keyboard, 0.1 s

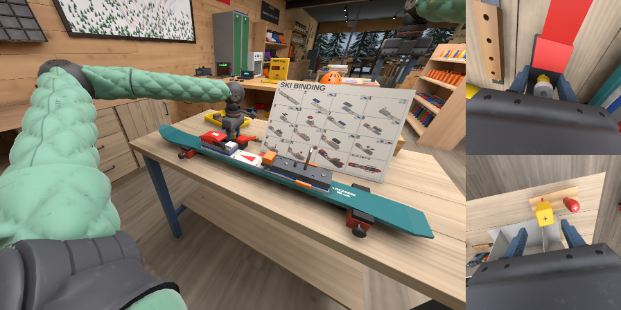R 569 83 632, 0 100 0, 87 0 -49, 68. L 2 343 638, 0 100 0, -54 1 -84, 52. Base. Camera 1222, 0 55 83, 100 0 0

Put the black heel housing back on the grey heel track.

L> r1 x10
